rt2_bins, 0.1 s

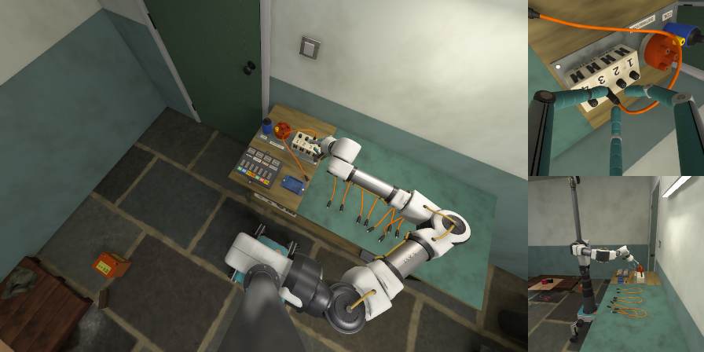R 614 44 180, 41 40 -82, 65 50 58, 27, tips 0 -20 200, 17 10 200, -17 10 200. Base. Camera 43 19 1069, 32 18 -93, 47 -88 0

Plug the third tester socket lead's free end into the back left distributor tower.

0 118 126 123 117 135 129 217 128 128 128 128 128 128 128 128 128 128 128 128
